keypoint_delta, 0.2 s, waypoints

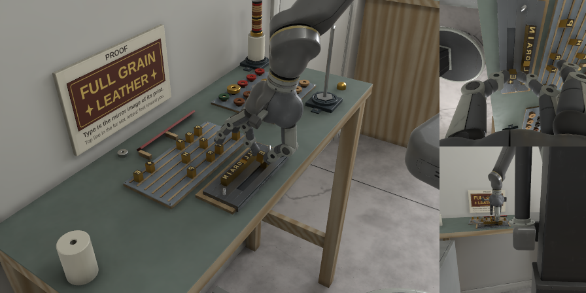R 78 566 795, -17 98 12, -80 -21 56, 11, tips 0 -18 175, 30 95 176, 0 16 178, -30 94 177. Base. Camera 631, -2 57 82, 100 3 0

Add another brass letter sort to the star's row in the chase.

R503512498488497509505501497t500509496i500500500m500486494r500500500
